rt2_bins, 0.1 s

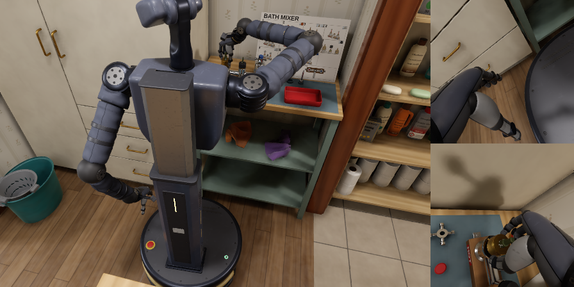R 571 -79 974, -1 0 -100, 70 72 -1, 29, tips 16 17 125, 15 77 125, 6 45 63, -10 43 56, -22 42 51. L 68 242 409, 0 0 -100, -100 0 0, 96, tips 15 12 123, 21 -106 124, 4 -106 125, -13 -107 122, -28 -104 102. Base. Camera -770 -228 1673, 72 10 -68, 16 -99 1

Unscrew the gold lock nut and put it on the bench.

0 128 128 128 128 129 94 177 128 128 128 128 128 128 128 128 128 128 128 128 128 128 128 128 128 128 128 128 128 0 128 128 128 128 128 128 128 128 128 128 128 128 128 128 128 128 128 128
